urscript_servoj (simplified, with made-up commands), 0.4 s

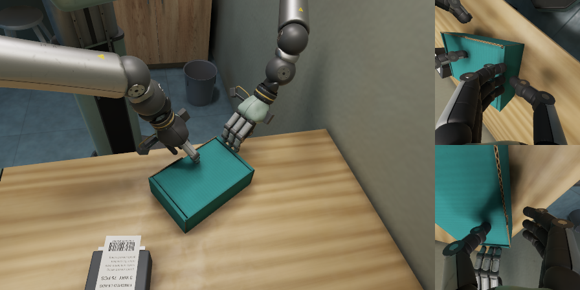R joints 85 26 -112 107 -45 -14 -19, 475 5 883, 14 35 -93, -99 -3 -15, 54, tips 0 -38 144, 23 34 147, 0 33 146, -23 34 147. L joints 76 49 -102 95 -42 12 49, 526 136 883, 3 -57 -82, -5 82 -57, 5, tips 0 12 145, 23 -10 146, 0 -11 147, -23 -11 147. Torso joints 805. Base. Camera 868 -277 1515, -44 45 -77, 63 77 9
right: servoj([1.4872, 0.4533, -1.9598, 1.8636, -0.7915, -0.2481, -0.3248])
right: rq_move(147)
right: set_thumb([0.000, -0.038, 0.144])
right: set_index([0.023, 0.034, 0.147])
right: set_middle([0.000, 0.033, 0.146])
right: set_ring([-0.023, 0.034, 0.147])
left: servoj([1.3276, 0.8558, -1.7819, 1.6602, -0.7399, 0.2174, 0.8483])
left: rq_move(244)
left: set_thumb([0.000, 0.012, 0.145])
left: set_index([0.023, -0.010, 0.146])
left: set_middle([0.000, -0.011, 0.147])
left: set_ring([-0.023, -0.011, 0.147])
set_torso([0.805])
set_base([0.000, 0.000, 0.0000])

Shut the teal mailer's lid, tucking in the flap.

right: servoj([1.5009, 0.4618, -1.9512, 1.8753, -0.8130, -0.2277, -0.3097])
right: rq_move(149)
right: set_thumb([0.000, -0.036, 0.145])
left: servoj([1.3330, 0.8579, -1.7802, 1.6700, -0.7511, 0.2062, 0.8575])
left: set_thumb([0.000, 0.013, 0.144])
left: set_index([0.023, -0.012, 0.147])
left: set_ring([-0.023, -0.008, 0.146])
set_torso([0.804])
set_base([0.000, 0.000, 0.0003])
